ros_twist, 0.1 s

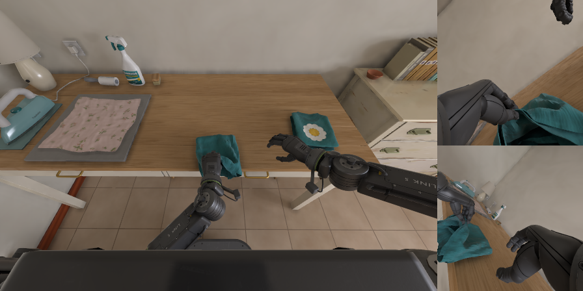R 420 -194 952, 40 34 -85, 65 55 53, 40, tips 13 13 104, 18 66 105, 4 66 106, -11 67 102, -24 68 92. L 433 4 889, 67 -6 -74, -75 -6 -66, 0, tips 13 -33 105, 18 -44 106, 4 -41 106, -11 -38 103, -24 -40 91. Base. Head 0 54. Camera 124 -2 1403, 58 0 -81, 0 -100 0

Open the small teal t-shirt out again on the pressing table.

right_twist: {linear: {x: 0.000, y: 0.000, z: 0.000}, angular: {x: 0.00, y: 0.00, z: 0.00}}
right_gripper: {position: 0.040}
right_thumb: {thumb_x: 0.000, thumb_y: 0.000, thumb_z: 0.000}
right_index: {index_x: 0.000, index_y: 0.000, index_z: 0.000}
right_middle: {middle_x: 0.000, middle_y: 0.000, middle_z: 0.000}
right_ring: {ring_x: 0.000, ring_y: 0.000, ring_z: 0.000}
right_little: {little_x: 0.000, little_y: 0.000, little_z: 0.000}
left_twist: {linear: {x: 0.049, y: 0.004, z: 0.084}, angular: {x: 0.00, y: 0.14, z: -0.01}}
left_gripper: {position: 0.000}
left_thumb: {thumb_x: 0.000, thumb_y: 0.000, thumb_z: 0.000}
left_index: {index_x: 0.000, index_y: 0.000, index_z: 0.000}
left_middle: {middle_x: 0.000, middle_y: 0.000, middle_z: 0.000}
left_ring: {ring_x: 0.000, ring_y: 0.000, ring_z: 0.000}
left_little: {little_x: 0.000, little_y: 0.000, little_z: 0.000}
cmd_vel: {linear: {x: 0.000, y: 0.000}, angular: {z: 0.00}}
head: {pan: 0.00, tilt: 0.00}
